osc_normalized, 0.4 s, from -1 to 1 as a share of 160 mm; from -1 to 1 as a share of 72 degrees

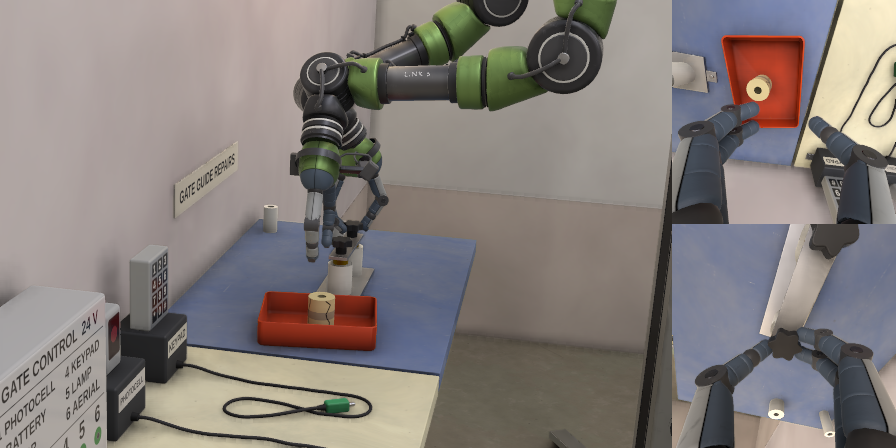R 463 -44 100, 0 0 -100, 91 42 -1, 23, tips 0 -21 144, 12 21 146, -12 19 145. L 465 270 153, 0 0 -100, -7 100 0, 55, tips 0 37 145, 12 -35 146, -12 -35 147. Base. Camera 161 1812 633, 17 -95 -27, -98 -19 4

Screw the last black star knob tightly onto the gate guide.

[0.000, 0.001, 0.000, -0.001, -0.007, -0.271, 0.86, 0.000, 0.000, 0.000, 0.000, 0.000, 0.000, 0.000, 0.000, 0.000, 0.000, 0.000, 0.000, 0.000, 0.000, 0.000, 0.13, 0.000, 0.000, 0.000, 0.000, 0.000, 0.000, 0.000, 0.000, 0.000, 0.000, 0.000, 0.000]
